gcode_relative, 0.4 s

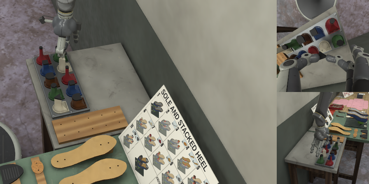R 521 45 118, -4 -11 -99, 32 94 -12, 17, tips 0 -22 158, 30 94 176, 0 19 160, -30 97 176. Base. Camera 401 -1342 1437, 22 64 -74, 97 -20 12

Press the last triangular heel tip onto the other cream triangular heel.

G91 G1 X-3.8 Y-0.6 Z-17.8 A0.0 B0.0 C0.0 S2.5
